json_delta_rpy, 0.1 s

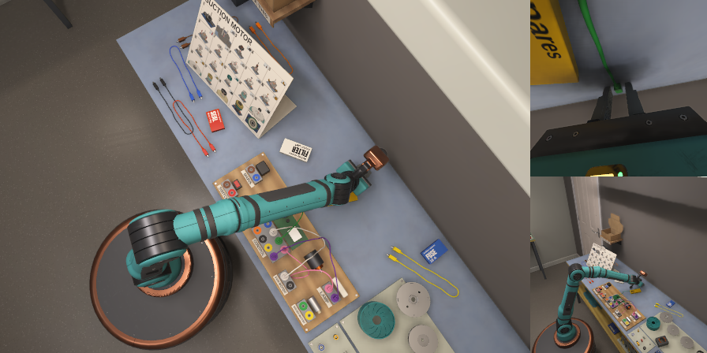R 784 -469 16, 69 -23 -68, 32 95 0, 24. Base. Camera 328 -370 1268, 18 14 -97, 57 -82 -1

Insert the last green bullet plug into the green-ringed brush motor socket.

{"arm": {"position": {"x": 0.4, "y": 0.0, "z": -0.6}, "grip": 0.00}}
